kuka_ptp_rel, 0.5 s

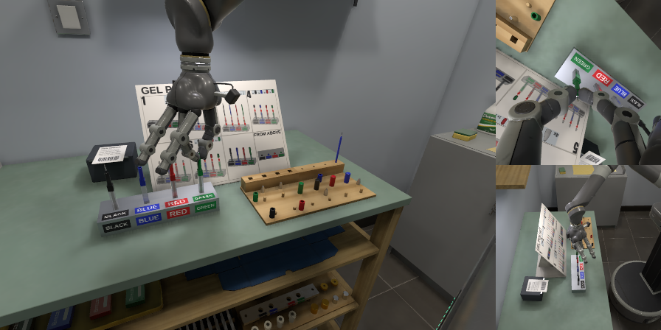R joints 41 59 54 92 -69 67 -99, 649 -43 149, -2 6 -100, -32 95 6, 0, tips 0 -14 176, 30 125 157, 0 9 177, -30 125 157. Torso joints 868. Camera 169 194 389, 69 -56 -46, -62 -79 3

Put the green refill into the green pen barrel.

PTP_REL {A1 0.09, A2 -0.32, A3 0.15, A4 0.03, A5 0.20, A6 0.25, A7 -0.21}
GRIP(6.8)
SET_thumb({thumb_x 0.0, thumb_y -15.6, thumb_z 5.3})
SET_middle({middle_x 0.0, middle_y 20.9, middle_z 7.9})
